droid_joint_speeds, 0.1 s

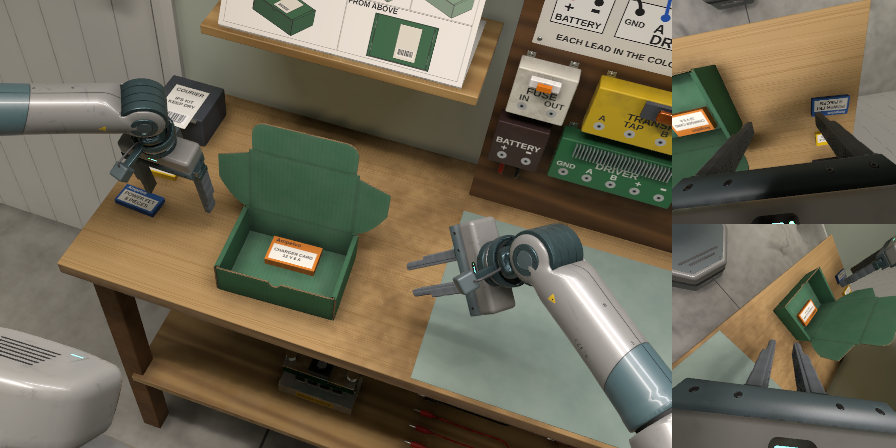R joints 92 65 -84 111 -71 62 -90, 595 -243 938, 21 58 -79, 66 51 55, 30. L joints 99 40 -101 100 -94 77 -120, 672 221 854, 21 0 -98, 2 100 0, 108. Torso joints 577. Base. Camera -79 -297 1869, 61 18 -78, 34 -94 5

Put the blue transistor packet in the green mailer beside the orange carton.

[0.00, 0.00, 0.00, 0.00, 0.00, 0.00, 0.00, 0.77, -0.06, 0.34, 0.02, -0.16, 0.03, -0.05, -0.57, 0.15, 0.000, 0.000, 0.000, 0.00]
